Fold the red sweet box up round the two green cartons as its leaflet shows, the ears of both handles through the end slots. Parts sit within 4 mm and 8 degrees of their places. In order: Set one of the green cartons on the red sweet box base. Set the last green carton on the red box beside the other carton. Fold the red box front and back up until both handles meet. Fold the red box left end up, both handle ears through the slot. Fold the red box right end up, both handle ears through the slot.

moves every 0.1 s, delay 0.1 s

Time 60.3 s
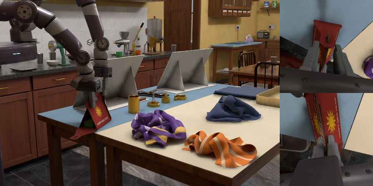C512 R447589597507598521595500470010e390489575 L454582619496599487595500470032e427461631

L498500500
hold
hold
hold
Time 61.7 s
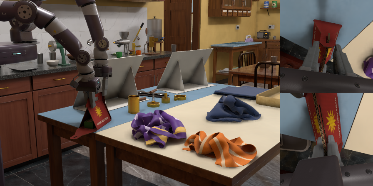C512 R447589598506598521595500470013e390489575 L454582619496599486595500470031e427462631

hold
R499499499
R498499497
R495500489501500499500
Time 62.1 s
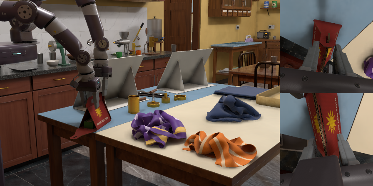C512 R447589597506598521595500470046e391489575 L454582619496599486595500470031e427462631

R492502479
R488505467
R486510458501500500500
R484519454
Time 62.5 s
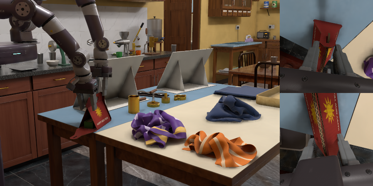C512 R443591587507597522595500470046e391486567 L454582619496599486595500470031e427462631

R484525454
R485526459500500500500
R488524466
R490519475
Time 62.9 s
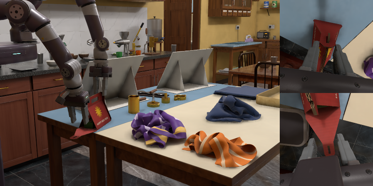C512 R438602569507597523595500470046e391492555 L454582619496599486595500470031e427462631

R493513482500501499500
R496506490
hold
hold
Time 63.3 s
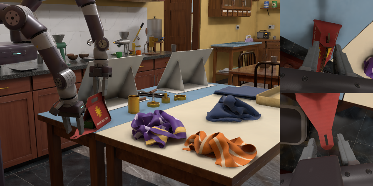C512 R436607562508597523595500470046e390495552 L454582619496599486595500470031e427462631

hold
hold
R498503499
R497507498
R497508499
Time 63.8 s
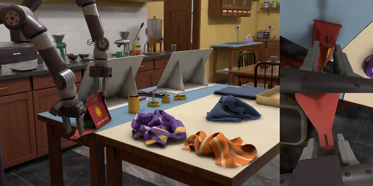C512 R435608562508597523595500470046e390496552 L454582619496599486595500470031e427462631

R498507499
R498505500
R499503500
hold
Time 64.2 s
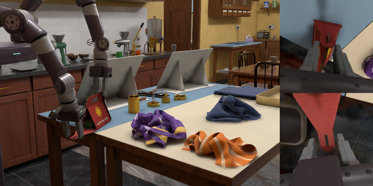C512 R435611562508597523595500470046e390499552 L454582619496599486595500470031e427462631

hold
hold
R498499500500500500483
hold
hold
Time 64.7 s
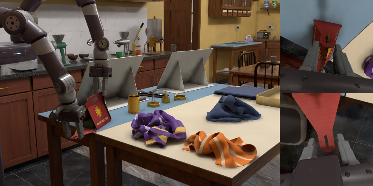C512 R435611562508597523595500469031e390499552 L454582619496599486595500470031e427462631

hold
R499498500
R499495500
R499488501
R500480503500500500497
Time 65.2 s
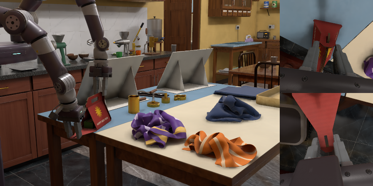C512 R435609562508597523595500469031e390497552 L454582619496599486595500470031e427462631

R501472508
R504464514
R506460521
R508462527
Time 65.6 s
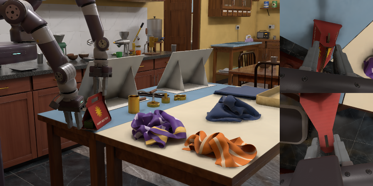C512 R436597566508597522595499469032e390484556 L454582619496599487595500470031e427462631

R509468532
R510475534
R510482532
R508489528
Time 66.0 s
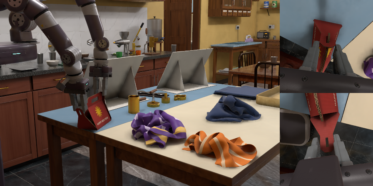C512 R440585579507597522595500469031e389478564 L454582619496599486595500470031e427462631

R506494522
R504497516
R503498513
R503499511
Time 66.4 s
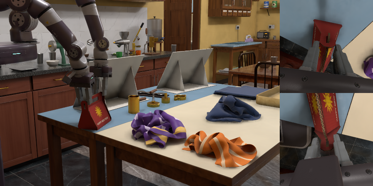C512 R443582587507597522595500469031e389479569 L454582619496599486595500470031e427462631

R502499509
R502500508
hold
R499500500
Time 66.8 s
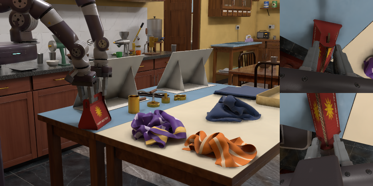C512 R444582591507597523595500469031e389480570 L454582619496599486595500470031e427462631

hold
hold
hold
R499500499500500500524 L499499499500500500524
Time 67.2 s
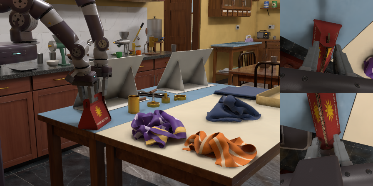C512 R444582591507597523595500469031e389479570 L454582619496599486595500470031e427462631

hold
hold
hold
R497494497 L499494504
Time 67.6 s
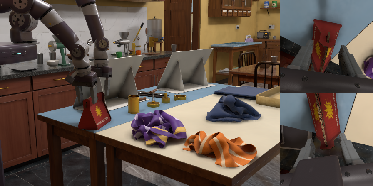C512 R445582591507597523595500469055e389480570 L454582619495599486595500470055e427462631

R495486491 L501486509498500500500
R493476484 L503476516497500500500
R492466478 L505467523497500501500
R490460474 L507461527497500502500
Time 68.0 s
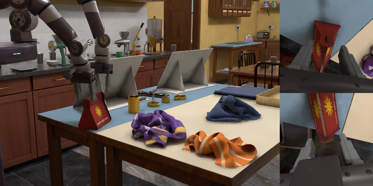C512 R443575586507597523595500469055e387470566 L455575624495598483595499470055e424455637

R490460473 L507461527496500502500
R491464476 L506465524496501501500
R493472481 L504472519497501501500
R495481487 L503482513
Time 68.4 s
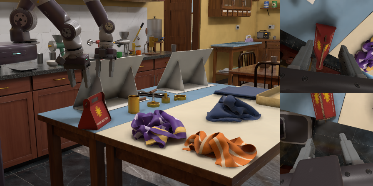C512 R440559576508597523595499469055e382458560 L458559634494597478595499469055e420448644

L501492506
hold
hold
hold
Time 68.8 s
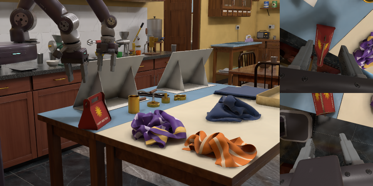C512 R439556574507597523595500469055e381457560 L459557637493597477595500469055e419447645

R498498500
hold
hold
hold
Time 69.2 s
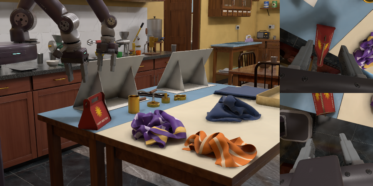C512 R439556574507597523595500469055e381456560 L459557637493597477595500469055e419447645

hold
hold
hold
hold
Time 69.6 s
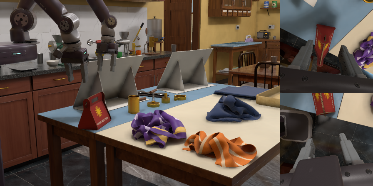C512 R439556574507597523595500469055e381456560 L459557637493597477595500469055e419447645

hold
hold
hold
hold
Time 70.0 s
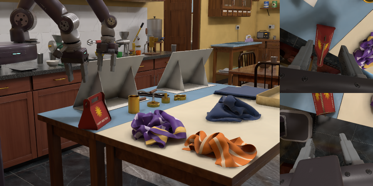C512 R439556574507597523595500469055e381456560 L459557637493597477595500469055e419447645

done
